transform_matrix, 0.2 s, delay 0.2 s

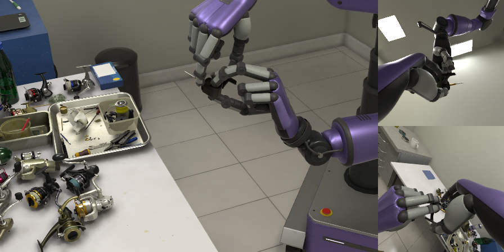R 754 -385 327, 7 -15 -99, 93 -35 12, 68, tips 26 17 218, 26 147 219, 11 76 129, -17 70 115, -37 68 104. L 779 -372 294, 39 -91 15, 4 -14 -99, 26, tips 26 -55 217, 41 -108 219, 11 -106 219, -17 -76 98, -40 -73 89. Camera 2104 154 1063, -77 -36 -53, -40 91 -4
right matrix: 0.368 0.927 0.071 0.754 0.923 -0.355 -0.148 -0.385 -0.112 0.120 -0.987 0.327; gripper: 0.068; thumb: 0.026 0.017 0.218; index: 0.026 0.147 0.219; middle: 0.011 0.076 0.129; ring: -0.017 0.070 0.115; little: -0.037 0.068 0.104
left matrix: -0.920 0.037 0.390 0.779 -0.391 -0.144 -0.909 -0.372 0.023 -0.989 0.147 0.294; gripper: 0.026; thumb: 0.026 -0.055 0.217; index: 0.041 -0.108 0.219; middle: 0.011 -0.106 0.219; ring: -0.017 -0.076 0.098; little: -0.040 -0.073 0.089

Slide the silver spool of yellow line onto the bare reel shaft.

right matrix: 0.368 0.927 0.067 0.733 0.923 -0.356 -0.149 -0.426 -0.114 0.117 -0.987 0.366; little: -0.037 0.069 0.104
left matrix: -0.920 0.037 0.389 0.778 -0.391 -0.145 -0.909 -0.371 0.023 -0.989 0.148 0.295; gripper: 0.011; thumb: 0.029 -0.084 0.208; index: 0.039 -0.096 0.216; middle: 0.010 -0.089 0.211; ring: -0.017 -0.075 0.098; little: -0.039 -0.073 0.089
